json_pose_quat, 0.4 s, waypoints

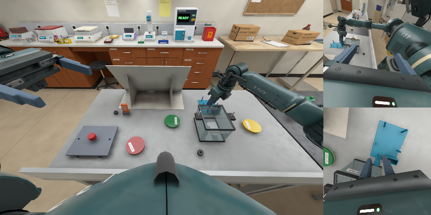R 562 -263 86, 17 11 -98, 51 -86 0, 30. L 298 209 375, -20 -96 -19, -98 19 3, 110. Base. Camera 110 2 497, 70 2 -71, 3 -100 0
{"right": {"position": [0.562, -0.263, 0.086], "rotation": [0.028, -0.959, -0.264, -0.098], "gripper": 0.030}, "left": {"position": [0.298, 0.209, 0.375], "rotation": [0.500, 0.497, -0.590, 0.394], "gripper": 0.110}, "base": [0.000, 0.000, 0.000]}

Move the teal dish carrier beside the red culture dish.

{"right": {"gripper": 0.000}, "left": {"position": [0.298, 0.209, 0.374]}}
